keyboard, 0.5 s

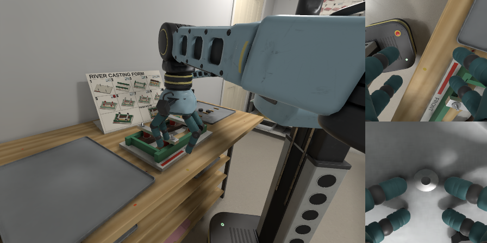R 45 375 1227, 0 100 -1, 16 1 99, 32, tips 19 -24 109, 19 24 110, -19 24 109, -19 -24 110. L -7 204 353, 0 100 0, -95 0 32, 56, tips 19 36 131, 19 -36 131, -19 -36 131, -19 36 131. Base. Camera 376, 1 39 92, 100 -4 0

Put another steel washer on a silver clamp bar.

R> x9 thumb 0 5 0 index 0 -5 0 middle 0 -4 1 ring 0 5 0
